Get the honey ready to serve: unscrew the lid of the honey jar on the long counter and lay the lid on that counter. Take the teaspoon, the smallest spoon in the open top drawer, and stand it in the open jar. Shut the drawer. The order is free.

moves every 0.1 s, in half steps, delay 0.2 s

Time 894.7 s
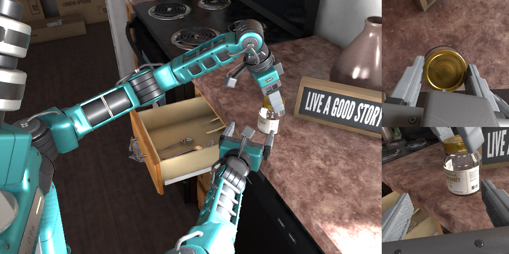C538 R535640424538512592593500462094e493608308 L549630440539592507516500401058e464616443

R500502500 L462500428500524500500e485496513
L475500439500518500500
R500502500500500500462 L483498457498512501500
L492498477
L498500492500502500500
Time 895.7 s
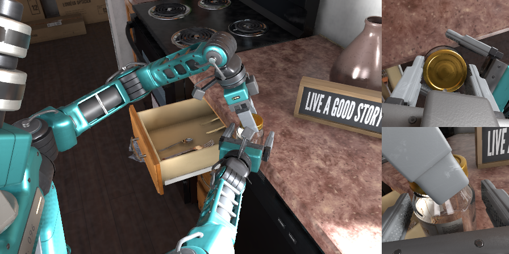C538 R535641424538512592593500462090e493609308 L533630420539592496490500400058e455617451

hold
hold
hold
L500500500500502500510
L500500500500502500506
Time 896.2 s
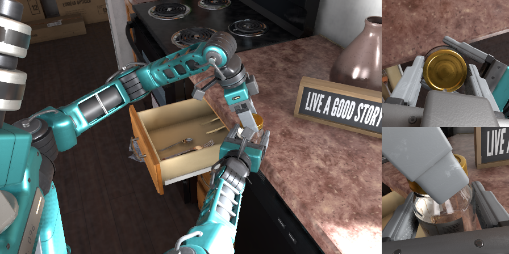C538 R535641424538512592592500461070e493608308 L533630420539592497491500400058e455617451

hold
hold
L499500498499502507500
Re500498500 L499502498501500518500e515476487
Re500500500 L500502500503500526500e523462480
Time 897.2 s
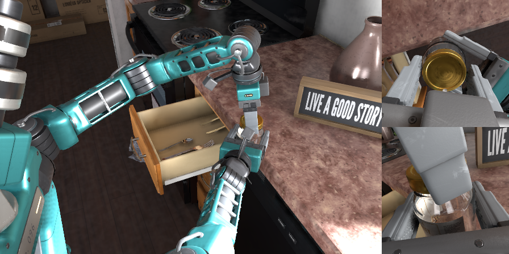C538 R535641424538512592593500462070e493609308 L533630420513599499490500400064e462608444

L500498500501500511500
L500500500
hold
L500500500500500500480e500492500
Le496490500
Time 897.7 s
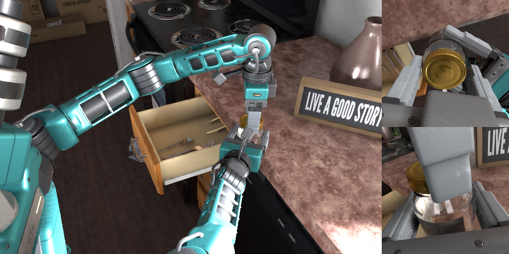C538 R535641424538512592593500462070e493609308 L533630420500600500490500400064e467604438

hold
hold
hold
hold
L500500500500484500500e498488501
L500500500500464500500e492476502
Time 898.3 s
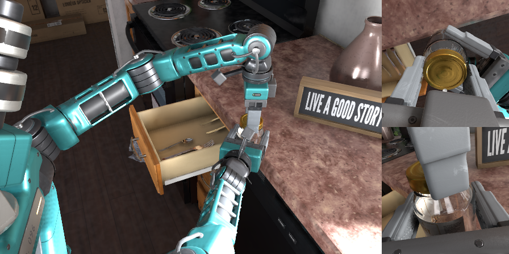C538 R535641424538512592593500462070e493609308 L533630420500600500490500400057e467602438

L501500497500430500500e489474501
L502500499500398500500
L500498500500388500500
L500498500499388498500
L499498498499390498500
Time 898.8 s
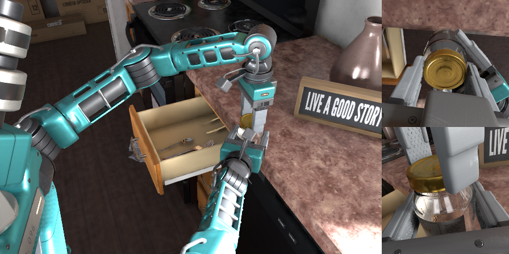C538 R535641424536512592593500464069e494611307 L533630420500600501536501407057e465598438

L499500498498390501500
L501500497498392501500
L501498497500392500500
L499498498500390500500
L499500498500390500500
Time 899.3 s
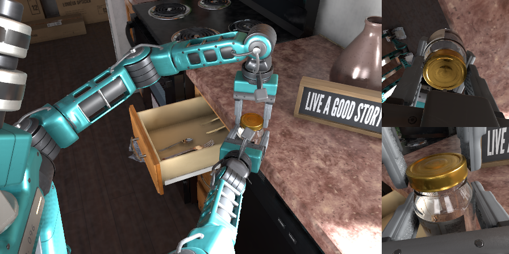C538 R535641424538512592593500462069e494609308 L533630420500600500599500486057e465598438

L499500498500392500500
L501498497499392498500e494488501
L501498497499390498500
L499498498500390500500
L499500498498392501500
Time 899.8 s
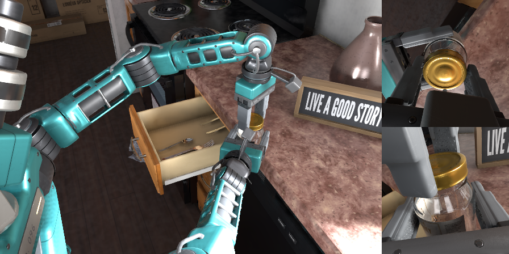C538 R535641424538512592593500462069e494609307 L533630420500600501562500578057e465596438

L499500498498392501500
L501498497500390500500
L501498497500390500500
L502498499500392500500
L500498500499392498500
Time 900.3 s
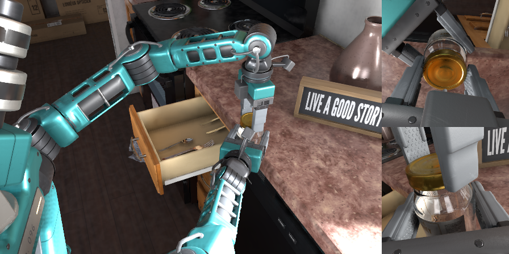C538 R535641424538512592593500462069e494609308 L533630420500600501463499593057e464595438

L499498498499390498500
L499498498498390501500
L502498499498392501500
L502498499500400500500
L500494500500438500500
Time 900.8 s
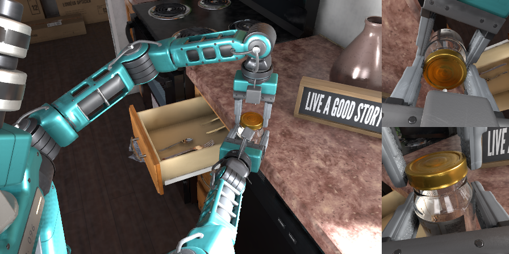C538 R535641424538512592593500462069e494609308 L533629420500600500401500515057e464595438

L499490498500478500500
L499492498
hold
hold
L502480520
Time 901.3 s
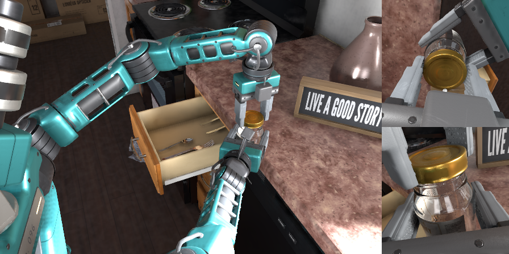C538 R535641424538512592593500462069e493609308 L533628420500600500406500466057e464594437

R506498499500502500500 L506466543500506500500
R536498496500512500500 L510480570499538498500
R569500491500522500500 L512506590500572500500
R588500489500526500500 L511534597500588500500
R594500488500528500500e484524537 L511552588502594499500
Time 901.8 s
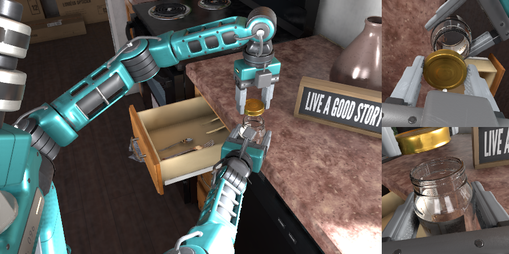C538 R538641424541512590591500459069e493609309 L534623429500600500402500479057e465592436

R569510491500522500500e487538526 L509568582502596499500
R536522494500512500500 L509576573502596499500
R514520497500506500500 L507582553502594499500
R506510499 L505584534500594500500
L503570517500596500500
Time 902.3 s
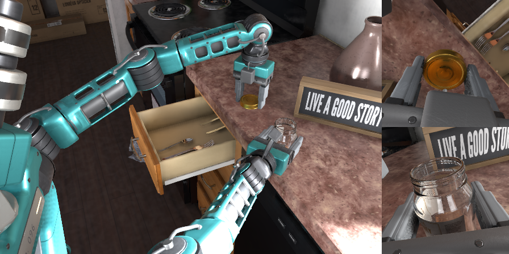C538 R557643422558513580581500441069e490616316 L537639453500600500421500562057e467599437

R502500499 L501548506499592498500
L500524500499558498500
R500500500500500500525 L500510500500520500514
L501506497
hold
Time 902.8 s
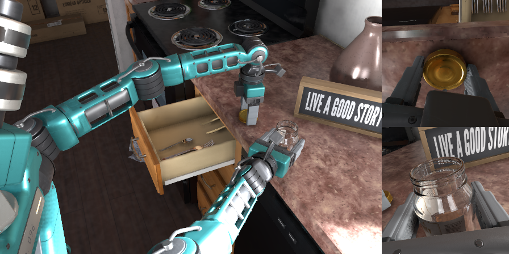C538 R558644421559513580580500440069e489617317 L537655457500600500489500599057e467607439

hold
hold
hold
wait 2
R483496478 L491472505
R464492452 L476448511501500502500
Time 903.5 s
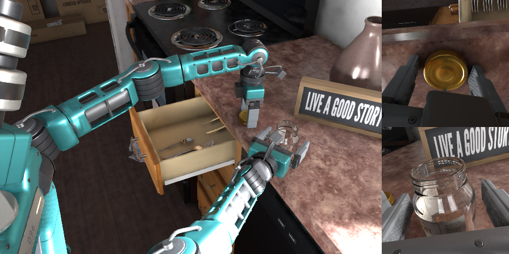C538 R558644421559512580580500440094e489617317 L538656457500600500490500599071e467608439

R455488431 L443458521500496504500
R448488428 L413490533498492508500
R445486427 L402510541499488510500
R448482424 L402514539499488510500e418508558
R450478423 L406522537499490507500e416508550
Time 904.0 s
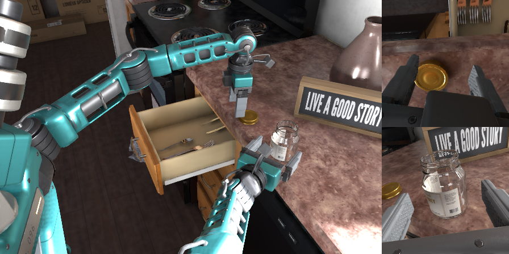C538 R548642408559512579580500440094e495604301 L526648462496600500487500599071e456605449

R449478425 L408532536498490505464
R452480431 L409540535499490503500
R458480437 L416546534501490497500
R467484450 L420552533502488495500
R476488465 L423556534501488493500
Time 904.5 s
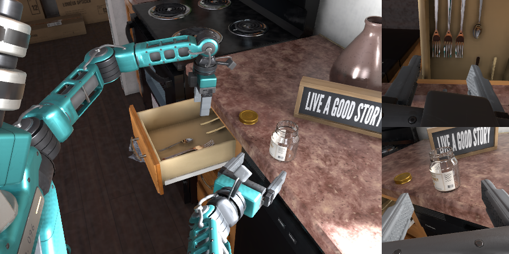C538 R534637388559513579580500440094e496592281 L500656472491600499477499597062e432609463

R488494484 L428564531501490493500
R497498495 L433572528501490493500
L445580524502490495500
L456588520503490496500
L468590513501494497500
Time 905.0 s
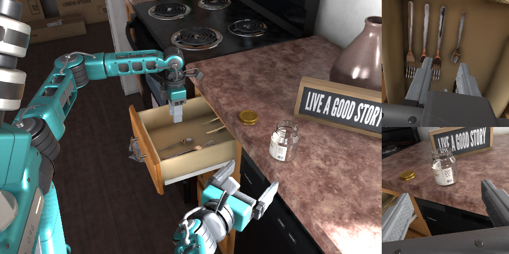C538 R528634380559512580580500440094e494588274 L479673481498600499467500594035e408615467

L480586509
L488568507
L493548504
L496524500
hold
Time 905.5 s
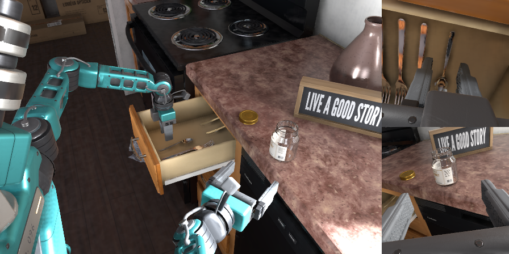C538 R529634380559513580580500440094e494588273 L471696485500600500462500593035e403617466

L500500500
hold
L500504500500500500485
L491530500
L484554500
L487554501
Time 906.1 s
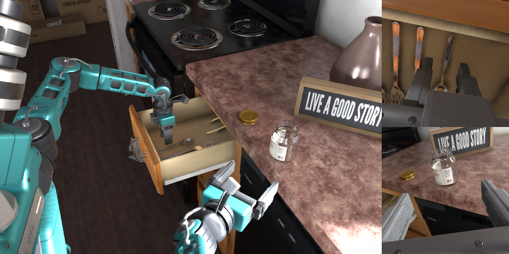C538 R529634380559512580580500440094e494588274 L470699485500600500462500593035e404618466

L496540500
L500524500
L500512500500500500479
L500506500
hold
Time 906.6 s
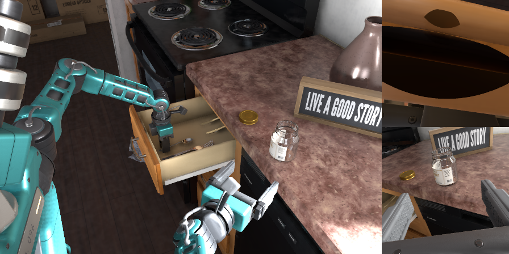C538 R529634380559513580580500440094e494588274 L468711485500600500462500593020e407619467

hold
hold
L502470499
L508434498497500499500
L517412486492494498500
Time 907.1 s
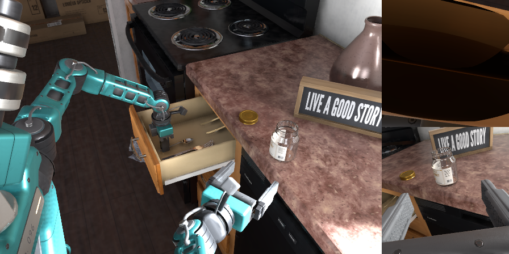C538 R529634380559512580580500440094e494589274 L467711485500600500462500593008e407619467

L526406469484486500500
L534408458477476499500
L539410451474470499500
L541410447471466498500
L541412447472466500500
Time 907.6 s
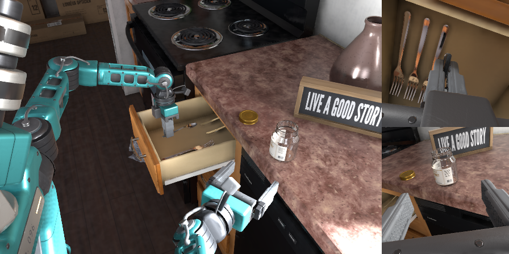C538 R529634380559512580580500440094e494589274 L474686478503599486450513586008e403617466

L540412448470466501500
L541412450470464501500
L542410449470464501500
L542410449469466502500
Re500502500 L545412449469466502500e525484500
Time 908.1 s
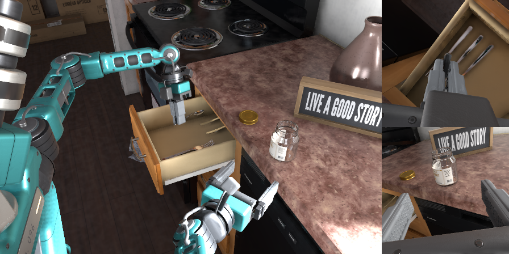C538 R529634380559512580580500440094e494588274 L486661463512592462425533558008e407615467

L548412450468466504500
L552412450468466504500
L554416449468466504500
L559416451467466502500
L562418451465466503500
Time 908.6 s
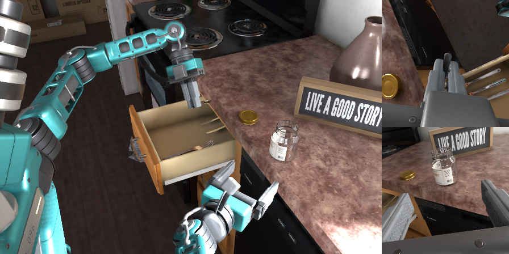C538 R529634380559513580580500440094e494589273 L499636449525578442411542519008e414612466

L568422453464466506500
L570426454464468506500
L576430455464468504500e535478489
L581432457461466504500
L581434457462466505500
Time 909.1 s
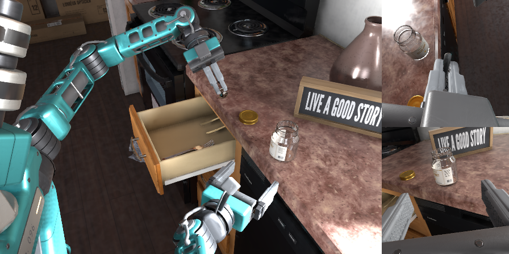C538 R529634380559512580580500440094e494589273 L517615435542558430410536477008e425608465

L584442457462468505500
L590454456459468505500
L592470455459468505500
L588490457463472500500
L583508460469476497500
